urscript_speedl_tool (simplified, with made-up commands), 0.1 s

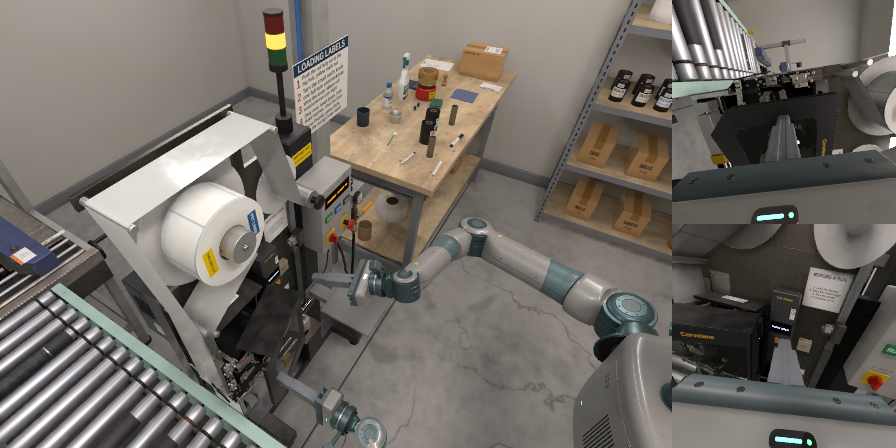R -56 901 725, -91 26 32, 32 -1 95, 0. L -140 997 475, -85 0 53, 0 -100 0, 0. Base. Camera 2043, 0 69 73, 100 0 0

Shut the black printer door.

right: speedl(in_tool([-0.126, -0.043, 0.150, 0.07, -0.02, -0.04]), a=5)
right: rq_move(255)
left: speedl(in_tool([0.075, -0.002, 0.104, 0.00, 0.00, 0.00]), a=5)
left: rq_move(255)
set_base([0.000, 0.000, 0.00])
